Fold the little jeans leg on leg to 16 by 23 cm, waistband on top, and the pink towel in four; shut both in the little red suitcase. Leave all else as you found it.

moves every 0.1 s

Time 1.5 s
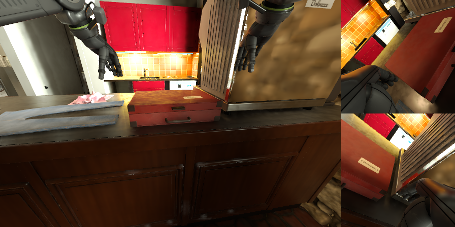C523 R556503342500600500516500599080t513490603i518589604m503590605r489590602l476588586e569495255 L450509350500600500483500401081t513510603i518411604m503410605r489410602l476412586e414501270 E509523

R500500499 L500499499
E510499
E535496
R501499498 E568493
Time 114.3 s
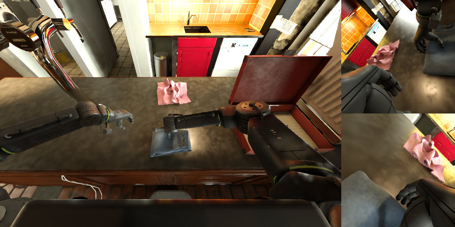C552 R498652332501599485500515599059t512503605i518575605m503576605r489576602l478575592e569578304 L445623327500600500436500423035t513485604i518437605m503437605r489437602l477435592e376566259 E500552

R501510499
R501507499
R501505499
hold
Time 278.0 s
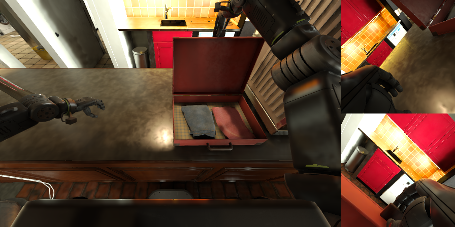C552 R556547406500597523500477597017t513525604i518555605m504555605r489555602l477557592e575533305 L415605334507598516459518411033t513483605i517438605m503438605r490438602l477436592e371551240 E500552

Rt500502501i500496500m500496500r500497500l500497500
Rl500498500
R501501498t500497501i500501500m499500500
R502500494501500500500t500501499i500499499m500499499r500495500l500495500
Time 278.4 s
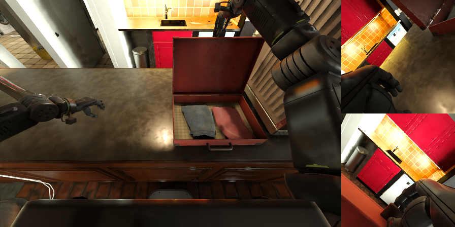C552 R556547406500597523500477597013t513527604i518553605m503552605r489553602l477554592e575533305 L415605334507598516459518411033t513483605i517438605m503438605r490438602l477436592e371551240 E500552

R502498489502500500500t500504498i500498499
R502496484504500500500t501504499i500496500m500498500r500498500l500498500
R502495481504500500500t500505499i500496500m500498500r500498500l500498500
R502495480504500501500t501506499r500498500
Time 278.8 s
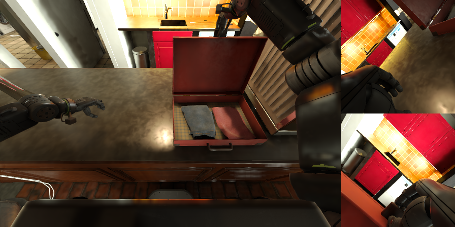C552 R556546402501596527500473596008t513529603i518549605m503550605r489549602l477553592e583534302 L415605333507598516459517411033t513483605i517438605m503438605r490438602l477436592e371551239 E500552

R501495481504500501500t501508498i500496499m500497499r500496500
R501496482504500501500t501509498i500496499r501497499
R501496483504500500500t500506498i500498499m500498500
R501497482503500500500t500503499i500499500
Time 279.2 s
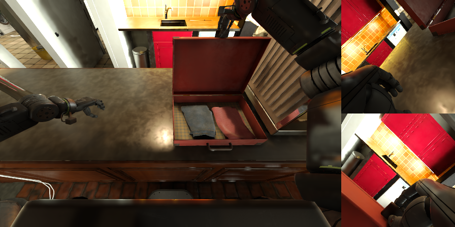C552 R555544396501595532500468595005t513530603i518548604m503549604r490548603l477553592e591535298 L415605334507598516459517411033t513483605i517438605m503438605r490438602l477436592e370551240 E500552

R501497482503500500500t500501499i500501500r500498499
R501497482503500501500t500501500m500501500r500499500
R501497483504500501500t500500501i500501500
R501498487t500499500
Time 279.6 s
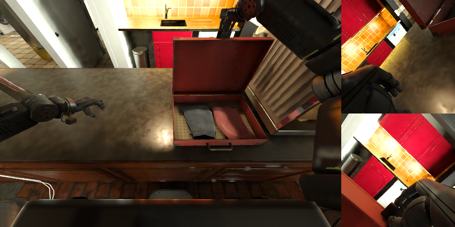C552 R555543391500593536500464593008t513529604i518549604m503549604r490548603l476552592e596536295 L415605334507598516459517411033t513483605i517438605m503438605r490438602l477436592e371551240 E500552

Rt500499500
Ri500501501
hold
Rr500499499
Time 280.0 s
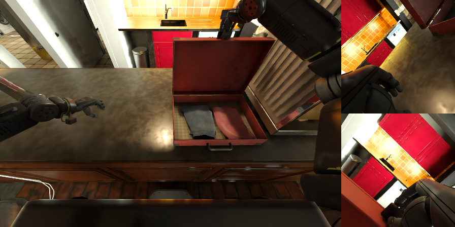C552 R556543390500593536500464593009t513527604i518550605m503549604r490548603l476552592e598537294 L415605334507598516459517411033t513483605i517438605m503438605r490438602l477436592e371551240 E500552

Rt500499501m500500501
hold
Rt500499500 B495500500
B483500500
R501500497 B468500500
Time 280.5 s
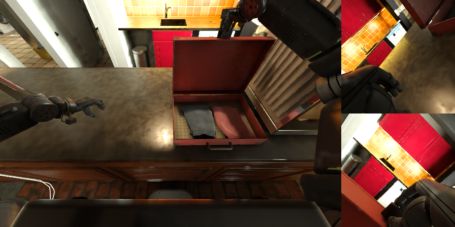C553 R555543389500593536500464593008t513529603i518550606m503549605r490548602l476552592e598536292 L415606333507599516459517410033t513483605i517438605m503438605r490438602l477436592e371551238 E500552

Rr500499500 B457500500
B456500500
B466500500
Rt500499501i500502500m500503500r500505500l500503500 B483500500
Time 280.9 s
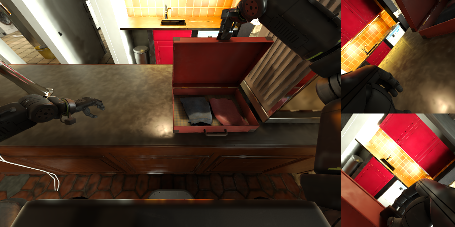C552 R556542390500593537500463593010t513527604i518550606m503549605r490548602l477551592e598537297 L415604334507598517459518411033t513483605i517438605m503438605r490438602l477436592e370551243 E500552

Rr500505500
Rm500502500
hold
hold
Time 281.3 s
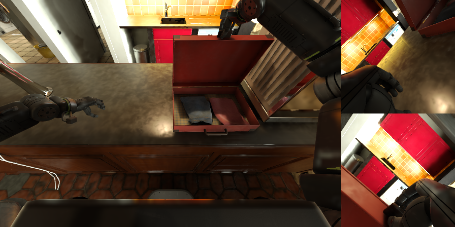C553 R555544390500594535500465594009t513530604i518552606m503552605r490552602l477554592e597536293 L415606334507599515459517410033t513483605i517438605m503438605r490438602l477436592e371551238 E500552

hold
Rt500497501
Rt500499500
hold
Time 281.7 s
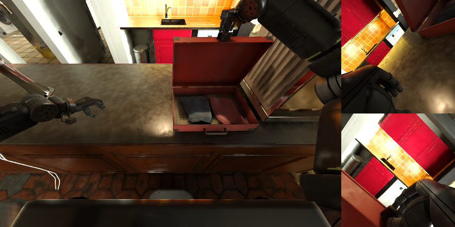C552 R556543390500593536500464593013t513526605i518552606m503552605r490553602l477554592e597537295 L415605334507598516459518411033t513483605i517438605m503438605r490438602l477436592e370551241 E500552

hold
hold
hold
R501499488504500500500
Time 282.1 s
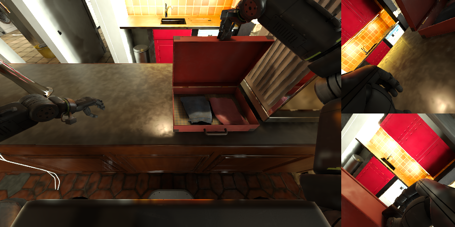C552 R555543390500593536500464593013t513526604i518552606m503552605r490553602l477554592e598537294 L415605333507598516459517411033t513483605i517438605m503438605r490438602l477436592e371551239 E500552

R501500481508500500500
R501503475511500500500
R501504473511500500500
R501505473511500500500
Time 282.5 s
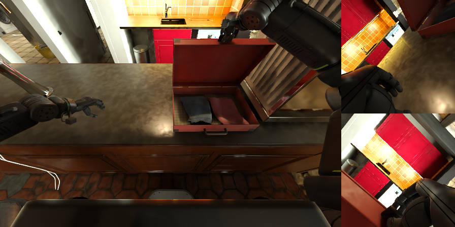C552 R555544383500589546500454589013t513526604i518552606m503552605r490553602l477554592e604540289 L415605334507598516459517411033t513483605i517438605m503438605r490438602l477436592e370551240 E500552

R501506473511500500500
R501507474511500500500
R501508474511500500500
R501509474511500501500
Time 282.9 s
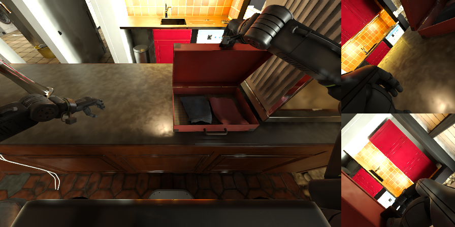C552 R555546375501582558500442582013t513526604i518552606m503552605r490553602l477554592e611544283 L415605334507598516459517411033t513483605i517438605m503438605r490438602l477436592e370551240 E500552

R501510474511500500500
R500510474511500500500
R500510475511500500500e513510483
R500511476511500500500t500501500e512509483
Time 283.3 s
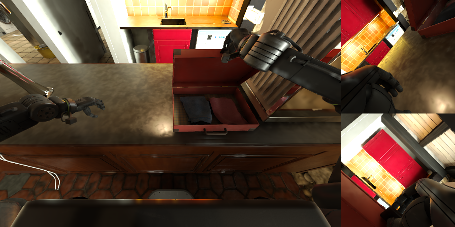C552 R555549368501574567500433574013t513526604i518552606m503552605r490553602l477554592e616549277 L415605334507598516459517411033t513483605i517438605m503438605r490438602l477436592e370551240 E500552

R501512476510500500500
R501513476510500500500
R501512476510500500500
R500513477510500500500
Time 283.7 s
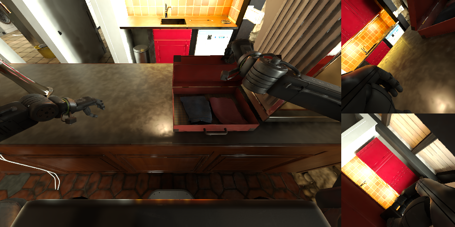C552 R555553359501564577500423564013t512526605i518552606m503552605r490553602l477554592e620552271 L415605334507598516459517411033t513483605i517438605m503438605r490438602l477436592e370551240 E500552

R500514478510500500500
R500515478510500500500t500502500
R501516478510500500500
R501516479510500500500
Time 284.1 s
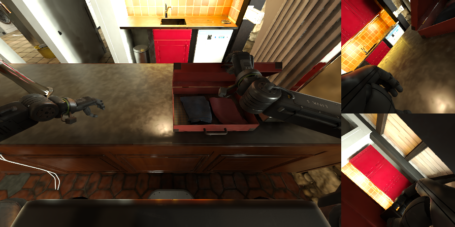C552 R555558352501554584500416554013t512526605i518552606m503552605r490553602l477554592e622556266 L415605334507598516459517411033t513483605i517438605m503438605r490438602l477436592e370551240 E500552

R500517479510500500500
R500517480509500500500t501502499
R501518480509500500500
R501517481508500500500
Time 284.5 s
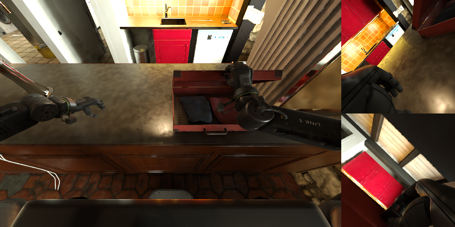C552 R555563345501545590500410545012t513527605i518552606m503552605r490553602l477554592e623560262 L415605334507598516459517411033t513483605i517438605m503438605r490438602l477436592e370551240 E500552

R500518481508500500500
R500518482508500500500
R500519482508500500500
R501520483506500500500
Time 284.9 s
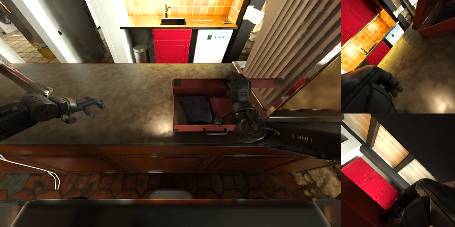C552 R555569339501536593500407536012t513527604i518552606m503552605r490553602l477554592e624564259 L415605334507598516459517411033t513483605i517438605m503438605r490438602l477436592e370551240 E500552

R500520484505500500500
R500520484504500500500
R500520485504500500500e499514494
R501521485504500500500e499515492
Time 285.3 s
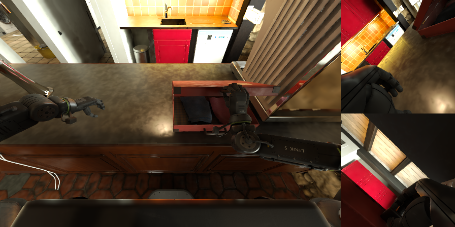C552 R555575335501531595500405531012t513527604i518552606m503552605r490553602l477554592e624567258 L415605334507598516459517411033t513483605i517438605m503438605r490438602l477436592e370551240 E500552

R501521486504500500500t500501500e498517491
R500521486504500500500e498517492
R500522487504500500500e497518492
R500522487504500500500e497518492
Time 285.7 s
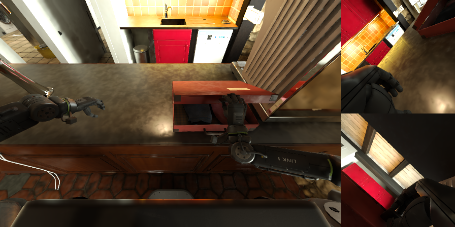C552 R555583330501526597500403526013t513526605i518552606m503552605r490553602l477554592e623573255 L415605334507598516459517411033t513483605i517438605m503438605r490438602l477436592e370551240 E500552

R501522488504500500500e496518491
R501522489t500503499e496517491
R500521490e496515491
R500515492
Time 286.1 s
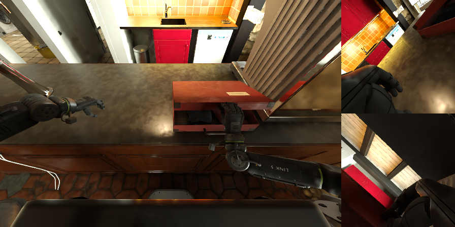C552 R555590326501522597500403522013t513526605i518552606m503552605r490553602l477554592e622579251 L415605334507598516459517411033t513483605i517438605m503438605r490438602l477436592e370551240 E500552

hold
hold
hold
hold
R500504496
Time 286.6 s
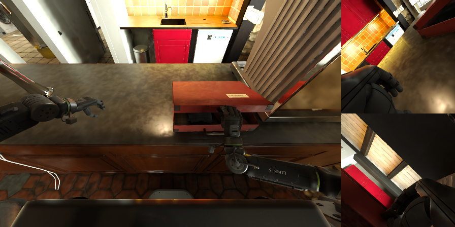C552 R555593325501522597500403522013t512526604i518552606m503552605r490553602l477554592e621581250 L415605334507598516459517411033t513483605i517438605m503438605r490438602l477436592e370551240 E500552

R500509492499500500500e499507493
R500516490e498510490
R501519490t501503500e497512490
R501521491e496512491
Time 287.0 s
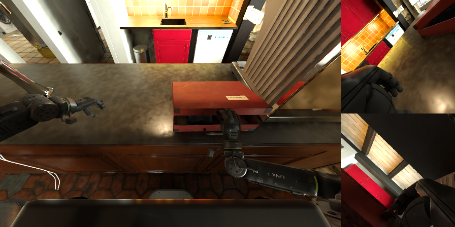C552 R555597323501523597500403523013t512526604i518552606m503552605r490553602l477554592e621583248 L415605334507598516459517411033t513483605i517438605m503438605r490438602l477436592e370551240 E500552

R500522492499500500500e495513491
R500521494e494514490
R500520494e494514489
R501519495499500500500t500503499e494513490
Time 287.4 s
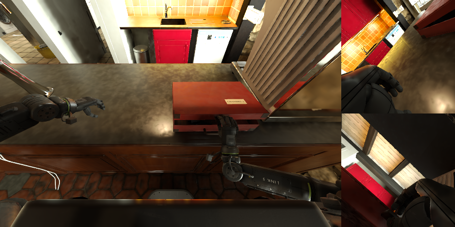C552 R555606321501524597500403524012t513527605i518552606m503552605r490553602l477554592e619588245 L415605334507598516459517411033t513483605i517438605m503438605r490438602l477436592e370551240 E500552

R500518495e495511491
R500516496e495510493
R500514496t500503499e495509493
R500513497499500501500e495509493
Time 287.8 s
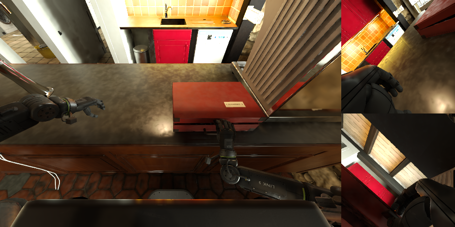C552 R555612320500525597500403525012t513527605i518552606m503552605r490553602l477554592e617592242 L415605334507598516459517411033t513483605i517438605m503438605r490438602l477436592e370551240 E500552

R501511497e496508493
R501510497e496507494
R500509497e496507494
R500507498e496506494
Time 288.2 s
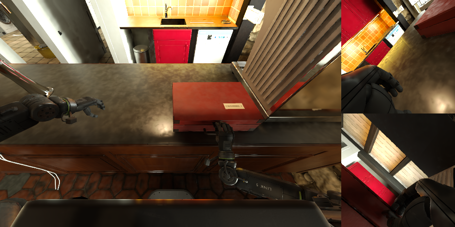C552 R555616319500525597500403525012t513527604i518552606m503552605r490553602l477554592e616594239 L415605334507598516459517411033t513483605i517438605m503438605r490438602l477436592e370551240 E500552

R500507498e496506493
R501505498e497505494
R500505498t500499500e497505494
Rt500498501e499503496
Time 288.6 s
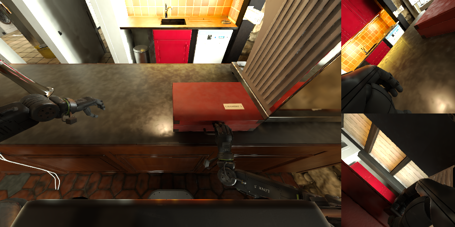C552 R555618319500525597500403525010t513529604i518552606m503552605r490553602l477554592e614596238 L415606334507598516459517411033t513483605i517438605m503438605r490438602l477436592e370552241 E500552

hold
Rt500498500
R501500500t500499500
hold
Rt500497500i500501499m500501499r500502500l500503500
R501500498t500492500i499507499m501507499r500508500l500508500
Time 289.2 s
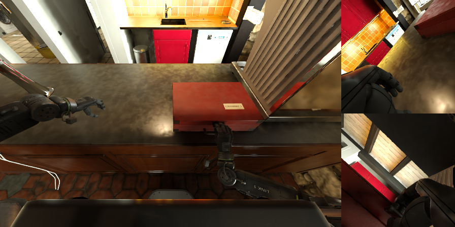C552 R555618319500525597500403525014t513526604i518553606m503553606r490553602l477554592e614597237 L415605334507598516459517411033t513483605i517438605m503438605r490438602l477436592e371552241 E500552

R501499496t500487500i499515499m501515499r500513500l500511500e500501494
R501498494t500483500i500519500m500518500r500517500l499516500e499501491
R500498494t500482500i500518500m500518500r500514500l500517499e499502490
R500498492500500500500t500481500i500516500m500517500r500517500l500517496e499501491
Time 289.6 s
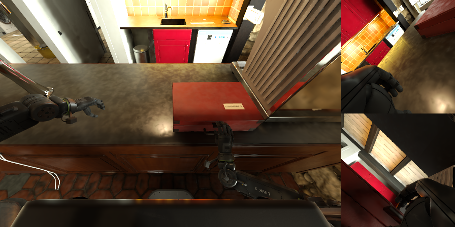C552 R555618318500526597500403526044t513512605i517569605m504569605r490568602l476569593e614597235 L415605334507598516459517411033t513483605i517438605m503438605r490438602l477436592e370551240 E500552

R500499491t500481499i500513500m500517500r500516500l501514495e499501490
R500499488t500486498i500512499m500513500r500515500l500511495e500500489
R501499486r500510499e500499488
R501498485e501499488
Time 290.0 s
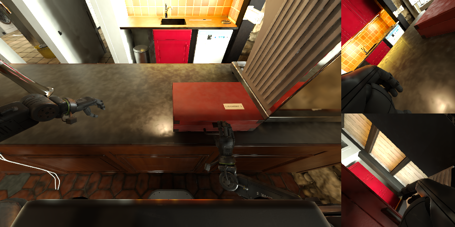C552 R555618315500526597500403526080t512491604i517587605m504588605r489587603l477586587e614597231 L415605334507598516459517411033t513483605i517438605m503438605r490438602l477436592e370552241 E500552

R501498485e501498488
R500498487e500499488
R500497488e500498489
R500496490499500500500e500498490
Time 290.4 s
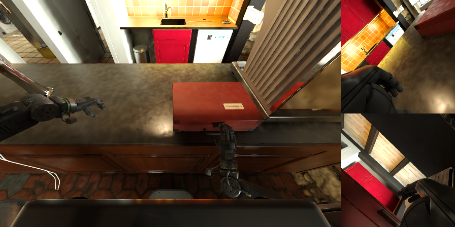C552 R555617310500526597500403526080t512490603i517589604m504589605r489590602l476588586e614596227 L415605334507598516459517411033t513483605i517438605m503438605r490438602l477436592e370552241 E500552

R500493491e502496490
R501490492499500500500e503495491
R501487493499500500500e503493491
R501486494499500500500e503493492
